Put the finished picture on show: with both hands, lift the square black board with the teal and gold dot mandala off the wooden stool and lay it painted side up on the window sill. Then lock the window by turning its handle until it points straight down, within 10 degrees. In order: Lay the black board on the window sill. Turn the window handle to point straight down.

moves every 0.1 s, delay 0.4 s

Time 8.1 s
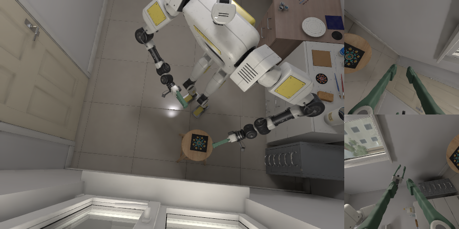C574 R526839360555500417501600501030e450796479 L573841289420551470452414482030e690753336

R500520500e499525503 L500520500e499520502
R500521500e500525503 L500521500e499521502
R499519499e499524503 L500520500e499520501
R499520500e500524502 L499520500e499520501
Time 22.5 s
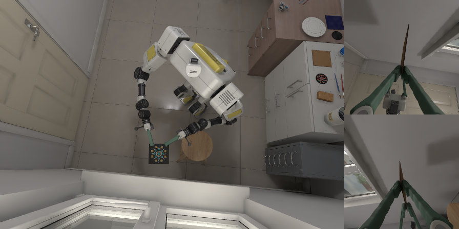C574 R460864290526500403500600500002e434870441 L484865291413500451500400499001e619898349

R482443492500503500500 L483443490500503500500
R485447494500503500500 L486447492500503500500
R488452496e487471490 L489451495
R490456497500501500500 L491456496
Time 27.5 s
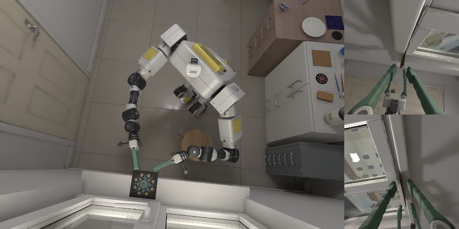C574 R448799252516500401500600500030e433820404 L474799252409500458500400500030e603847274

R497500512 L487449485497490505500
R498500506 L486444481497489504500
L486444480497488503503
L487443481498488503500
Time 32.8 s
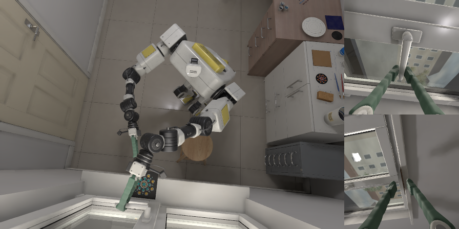C574 R446799267517500401500600500030e425826415 L453689216460501408493400502015e537748306

L508532489501498477500
L510531489501498477500e500505495
L512530488500498477500e502506493
L514529488500498477500e503502495
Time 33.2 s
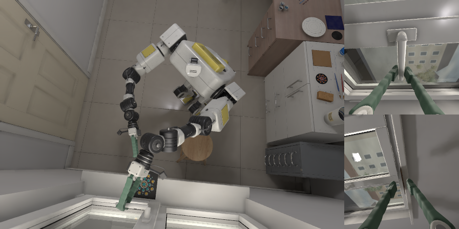C574 R446799267517500401500600500030e425826415 L453693216460506408472404506016e537749305

L516528488501497477500e503503497
L518527488501497477500
R502501498501500500500 L520525488500497477500
L522524487500497478500
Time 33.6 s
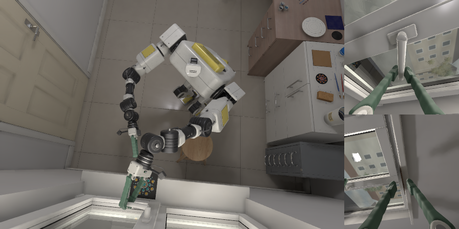C574 R445799267517500401500600500030e425826414 L455699215463514408446416509015e538750304

L523522487500497478500e503501496
L525521487500497478500e503503495
L526519487500497478500e503502496
L528517487500497477500e503501496
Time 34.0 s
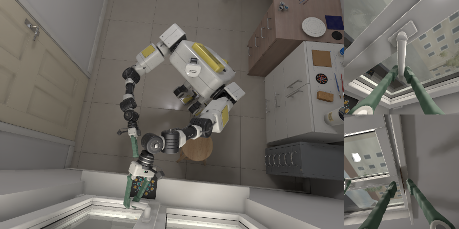C574 R445799267517500401500600500030e425825415 L459705215469521407425434511015e538750303

L529515487500497478500e504501495
L530513487500497478500e504499497
R503500498 L530511488499497478500
L530509490499497478500
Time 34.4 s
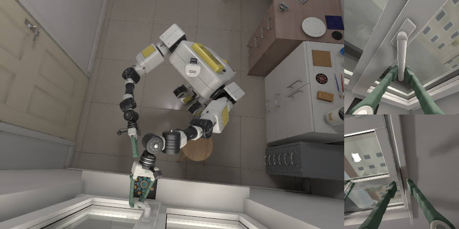C574 R445799267517500401500600500030e425825414 L464710214477526406409461512015e539751302

L529506492499498477500e504499497
L530505493499498478500e505498497
L530503493499498479500e505496499
L529501493499497480500e505497499
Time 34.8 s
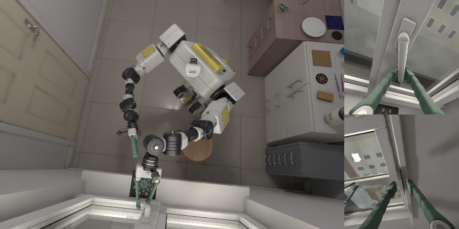C574 R445799267517500401500600500030e425825414 L471712212486529405401487511011e540750301

L525500493499498484500e504500496
L522500494500498488500e504501496
L522500494
hold
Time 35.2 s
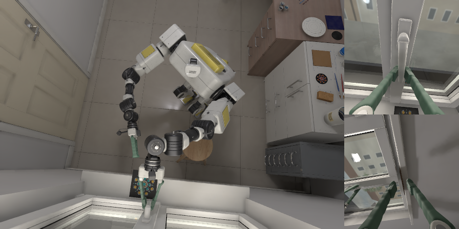C574 R445799267517500401500600500030e425825414 L477713212493529405401513511011e541750301

L521500494
hold
hold
L516501495501498502500
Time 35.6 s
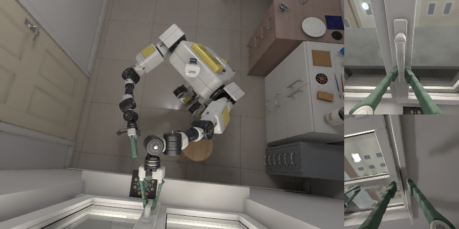C574 R445800267517500401500600500030e425825414 L477713212494529405402518511013e541750300

L512502495502498508500
L507502496502498511500
L504502497502498510534
L503501498501499506500
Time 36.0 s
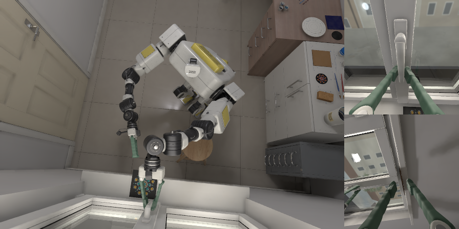C574 R445799267517500401500600500030e425825414 L477713212493530405402513511011e541750300

hold
hold
L498502500
R500500500
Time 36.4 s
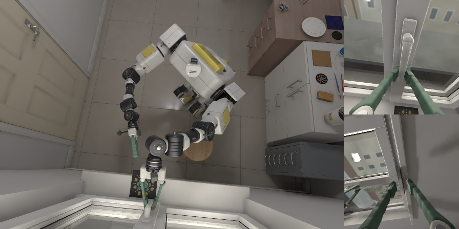C574 R446799267517500401500600500030e425825414 L477713211491530405400500510018e541752299

hold
L501500505
L501501512
L501500521
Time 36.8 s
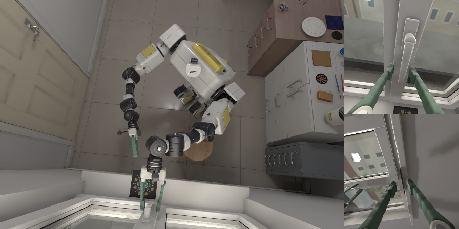C574 R446799267517500401500600500030e425825414 L477713211491530405400501510044e541752298

L502500529
L504500537
L504501542
L504501539
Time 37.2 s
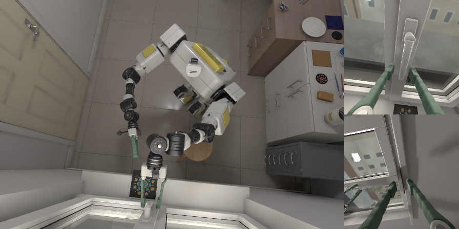C574 R446799267517500401500600500030e425825414 L477713216491530405401501510044e541755297

L503501534501499500500
L503501525
L502500516
L501500508
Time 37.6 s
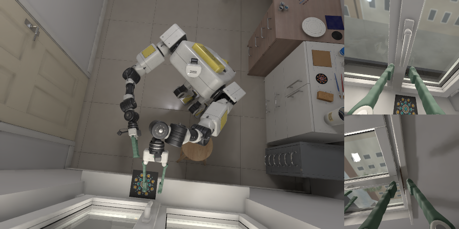C574 R446799267517500401500600500030e425825414 L479713232490530405401501510044e536762296

hold
hold
hold
hold
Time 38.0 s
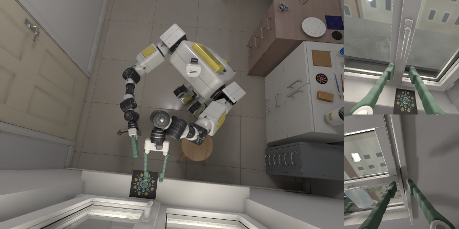C574 R446799267517500401500600500030e425825414 L480713240491530405400500510044e532764297

hold
L499501500
hold
hold
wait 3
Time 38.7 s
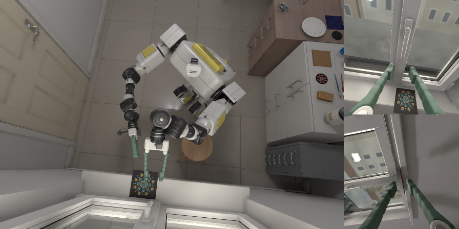C574 R446799267517500401500600500030e425825414 L480714240491531405400500510044e532764298

hold
hold
hold
hold
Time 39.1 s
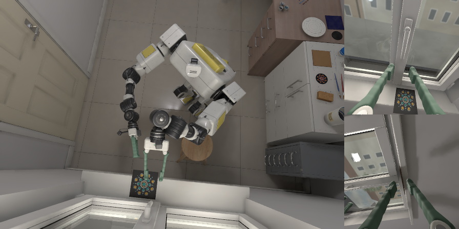C574 R446799267517500401500600500030e425825414 L480714240491531405400500510044e532764298

hold
hold
hold
hold
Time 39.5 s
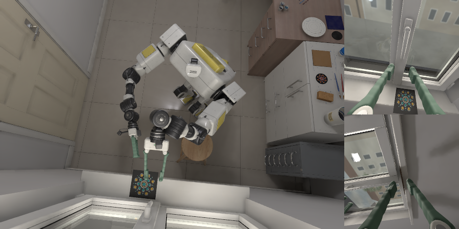C574 R446799267517500401500600500030e425825414 L480714240491531405400500510044e532764298

done
